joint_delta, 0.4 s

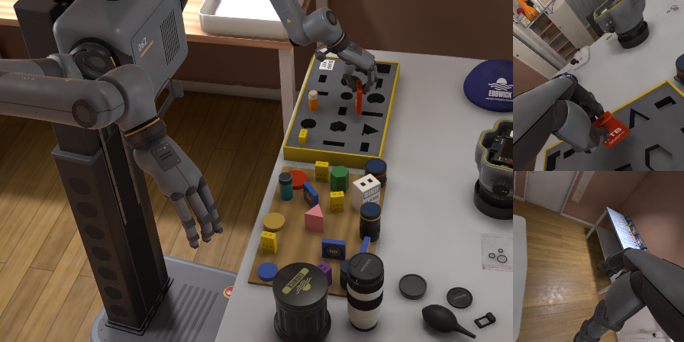R joints 63 138 -55 109 -73 65 -152, 420 -477 600, -1 0 -100, 87 -50 -1, 96, tips 17 -13 122, 29 106 123, 6 107 125, -18 107 121. L joints 4 92 -54 108 8 -24 94, 460 453 163, 0 0 -100, -98 -21 0, 9, tips 17 -33 123, 25 -60 124, 6 -58 125, -13 -42 56. Torso joints 759. Base. Camera 895 -1243 1517, -30 66 -69, 93 35 -7

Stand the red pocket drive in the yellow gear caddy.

L564505421326593693389491t502486495i499507498m500509496r500500500 B500500500
